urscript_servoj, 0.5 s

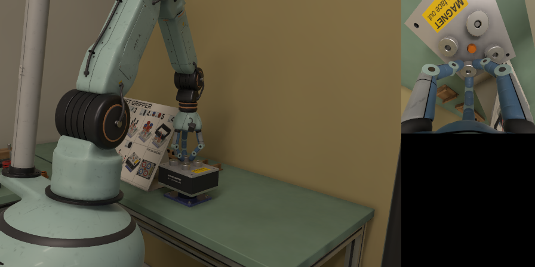R joints -17 18 118 -4 36 -93, 388 126 126, 1 0 -100, -40 91 0, 23, tips 0 -17 146, 16 8 146, -19 14 146. Torso joints 268. Base. Camera -478 -728 472, 72 66 -22, 68 -73 5
servoj([-0.3041, 0.3134, 2.0532, -0.0738, 0.6312, -1.6263])
rq_move(213)
set_thumb([0.000, -0.017, 0.146])
set_index([0.016, 0.008, 0.146])
set_middle([-0.019, 0.014, 0.146])
set_torso([0.268])
set_base([0.000, 0.000, 0.0000])

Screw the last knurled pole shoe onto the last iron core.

servoj([-0.2976, 0.3135, 2.0520, -0.0652, 0.6227, -0.5308])
rq_move(241)
set_thumb([0.000, -0.008, 0.141])
set_index([-0.002, 0.000, 0.137])
set_middle([-0.006, 0.002, 0.139])
set_base([0.000, 0.000, -0.0002])
